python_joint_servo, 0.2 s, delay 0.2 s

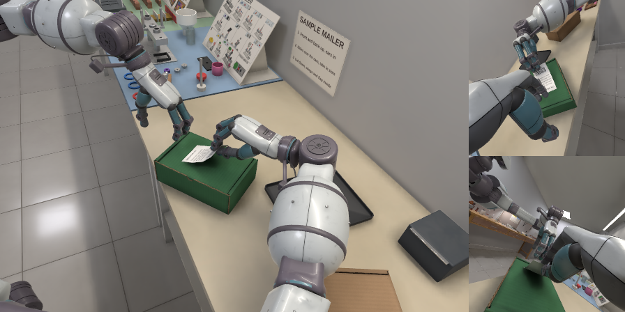R joints 99 50 -60 87 153 -74 -78, 711 -129 142, -21 69 -69, -15 68 72, 0, tips 22 47 153, 30 64 154, 6 64 154. L joints 128 47 -84 119 89 -65 11, 646 35 138, -5 9 -99, -46 88 10, 78, tips 21 -9 153, 30 -107 154, 6 -107 155. Torso joints 278. Base. Camera 285 -591 690, 53 51 -68, 73 -68 6
right.servo_j([1.725, 0.869, -1.047, 1.523, 2.665, -1.297, -1.361])
right.gripper.move(0.000)
right.move_thumb(0.022, 0.047, 0.153)
right.move_index(0.030, 0.064, 0.154)
right.move_middle(0.006, 0.064, 0.154)
left.servo_j([2.240, 0.812, -1.465, 2.069, 1.556, -1.140, 0.190])
left.gripper.move(0.078)
left.move_thumb(0.021, -0.009, 0.153)
left.move_index(0.030, -0.107, 0.154)
left.move_middle(0.006, -0.107, 0.155)
torso.move(0.278)
base.move(0.000, 0.000, 0.000)

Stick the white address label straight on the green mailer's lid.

right.servo_j([1.607, 0.826, -0.913, 1.482, 2.570, -1.360, -1.350])
right.move_thumb(0.023, 0.053, 0.151)
right.move_index(0.030, 0.061, 0.153)
right.move_middle(0.006, 0.062, 0.153)
left.servo_j([2.240, 0.799, -1.467, 2.062, 1.550, -1.138, 0.197])
left.gripper.move(0.079)
left.move_index(0.029, -0.107, 0.154)
left.move_middle(0.005, -0.108, 0.155)
torso.move(0.277)
